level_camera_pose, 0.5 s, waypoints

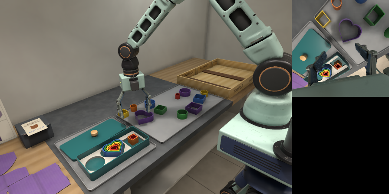R -74 449 756, 1 100 0, 95 -1 32, 110. Base. Camera 535, -2 44 90, 100 6 0
R482612439501600500595499532110 B500500500

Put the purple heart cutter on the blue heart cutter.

R490616457501600500594499467110
